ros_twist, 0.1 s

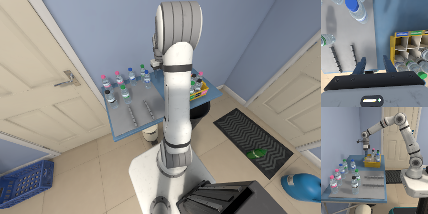R 538 -204 222, 1 -1 -100, -6 -100 1, 50. Base. Camera -12 113 692, 52 -30 -80, -50 -86 0

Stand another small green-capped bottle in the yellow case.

twist: {linear: {x: 0.065, y: 0.226, z: 0.007}, angular: {x: 0.00, y: 0.00, z: 0.00}}
gripper: {position: 0.050}
cmd_vel: {linear: {x: 0.000, y: 0.000}, angular: {z: 0.00}}
